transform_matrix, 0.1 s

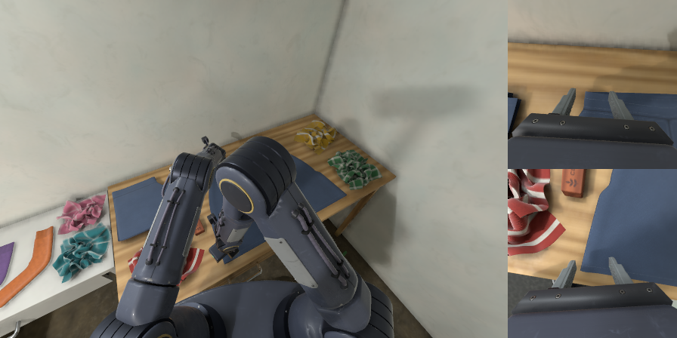R 319 74 852, 16 12 -98, 62 -78 0, 62. L 758 144 854, 54 21 -81, 35 -94 0, 62. Base. Head -6 49. Camera 60 1 1596, 65 -7 -76, -10 -100 1
right matrix: 0.767 0.621 0.162 0.319 0.609 -0.784 0.123 0.074 0.203 0.004 -0.979 0.852; gripper: 0.062
left matrix: 0.761 0.354 0.544 0.758 0.287 -0.935 0.207 0.144 0.582 -0.001 -0.813 0.854; gripper: 0.062
base: 0.000 0.000 0.000
head: -0.099 0.851

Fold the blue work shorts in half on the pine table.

right matrix: 0.762 0.627 0.160 0.316 0.613 -0.779 0.132 0.080 0.207 -0.002 -0.978 0.849
left matrix: 0.756 0.355 0.550 0.762 0.287 -0.935 0.210 0.141 0.588 -0.001 -0.809 0.850
